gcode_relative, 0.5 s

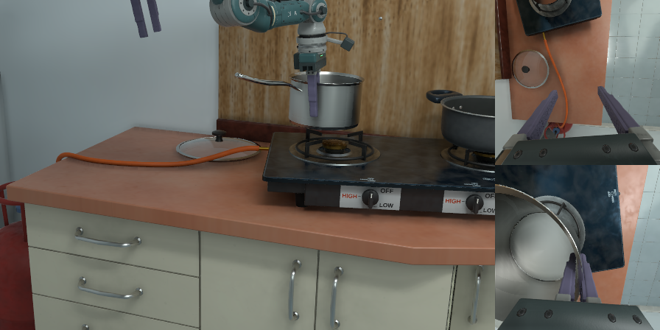R 317 -407 204, 4 -8 -100, -100 6 -5, 6. L 245 -24 377, 7 -19 -98, -99 -13 -4, 80. Camera -1173 -768 545, 90 32 -30, 34 -94 2

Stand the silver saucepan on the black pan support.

T1 G91 G1 X9.5 Y-20.6 Z-31.6 A0.0 B0.1 C-1.6 S0.0
